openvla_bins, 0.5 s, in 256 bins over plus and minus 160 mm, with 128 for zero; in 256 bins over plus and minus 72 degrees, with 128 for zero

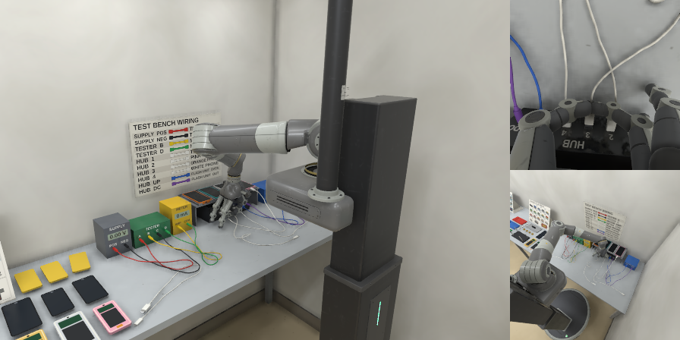R -106 209 1665, -7 93 37, -69 22 -69, 0, tips 0 -17 158, 30 95 176, 0 2 160, -30 95 176. Base. Camera 721, 1 -96 -30

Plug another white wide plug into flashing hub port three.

123 120 130 128 128 128 0 128 128 128 128 128 128 128 128 128 128 128 128 128 128 128
